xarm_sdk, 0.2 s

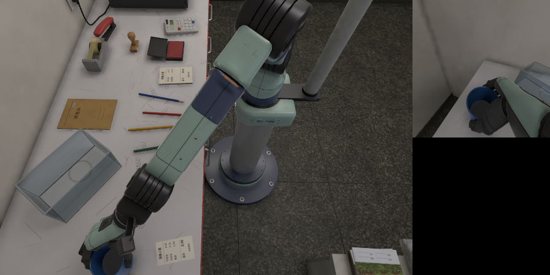R 435 609 893, -3 52 -85, 100 6 0, 64, tips 16 9 124, 20 87 126, 4 89 125, -13 85 122, -28 84 109. Camera 216 632 1529, 1 -49 -87, -100 -2 0
arm.set_servo_cartesian([434.7, 609.3, 893.3, -180.0, -31.7, 93.3])
arm.set_gripper_position(567)
arm.move_thumb(15.8, 8.6, 124.5)
arm.move_index(20.5, 86.7, 125.5)
arm.move_middle(3.5, 88.6, 125.3)
arm.move_ring(-12.8, 84.9, 121.5)
arm.move_little(-27.5, 83.9, 109.5)

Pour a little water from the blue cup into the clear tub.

arm.set_servo_cartesian([444.1, 591.5, 950.3, -180.0, -31.7, 93.4])
arm.set_gripper_position(437)
arm.move_thumb(17.4, 46.0, 116.5)
arm.move_index(20.0, 66.2, 123.6)
arm.move_middle(3.9, 74.2, 123.5)
arm.move_ring(-12.6, 79.9, 120.8)
arm.move_little(-27.5, 84.0, 109.5)
